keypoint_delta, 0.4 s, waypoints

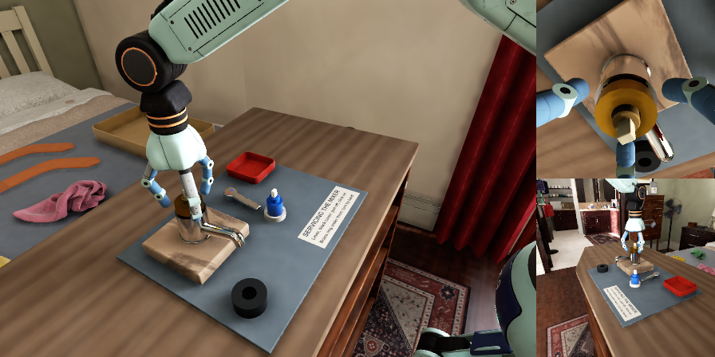R -162 368 453, 0 100 0, 100 0 -4, 68, tips 0 -42 146, 36 21 146, -36 21 147. Base. Camera 487, -2 58 81, 100 4 0

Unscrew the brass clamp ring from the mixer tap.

R500500500520500499481500501t500512500i490494500m511494500 B500500500
